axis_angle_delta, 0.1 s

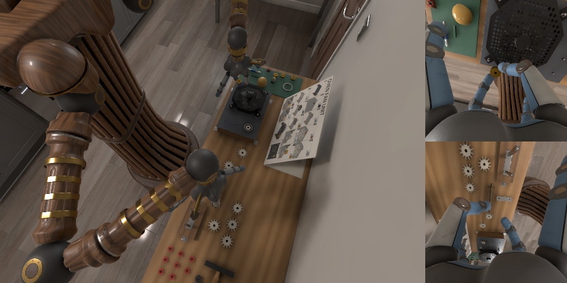R 495 -381 1135, 0 0 -100, -67 75 0, 40, tips 0 -30 179, 144 0 159, 0 30 179, -146 0 157. L 518 211 1036, 9 10 -99, 74 -67 0, 21, tips 0 20 179, 126 0 171, 0 -21 179, -133 0 168. Base. Camera 564 -538 1938, -10 39 -91, 98 22 -2

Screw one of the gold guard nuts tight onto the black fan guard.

right position: 0.0 0.0 0.0; rotation: 0.39 -0.92 0.06 0.1; gripper: 4.0; thumb: 0.0 0.0 0.0; index: 0.2 0.0 -0.2; middle: 0.0 0.0 0.0; ring: 0.0 0.0 0.0
left position: -0.9 -5.8 0.7; rotation: 0.44 -0.32 -0.84 0.6; gripper: 0.7; thumb: 0.0 -0.5 -0.3; index: 0.0 0.0 0.0; middle: 0.0 0.7 -0.3; ring: 0.0 0.0 0.0
base: 0.0 0.0 0.0
